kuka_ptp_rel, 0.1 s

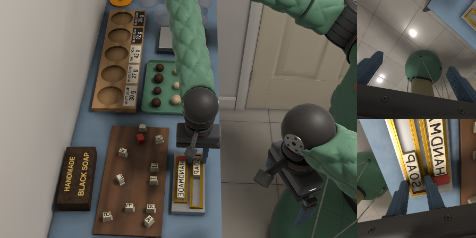R joints 115 33 -111 116 -75 75 10, 659 -43 44, 0 1 -100, 92 -39 0, 28. L joints 125 56 -99 121 -63 98 -115, 595 242 250, 0 0 -100, 0 -100 0, 110. Torso joints 493. Camera 974 611 1038, -24 -61 -76, -93 36 1

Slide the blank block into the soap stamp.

R: PTP_REL {A1 0.16, A2 0.56, A3 0.15, A4 -0.19, A5 0.21, A6 0.44, A7 -0.68}
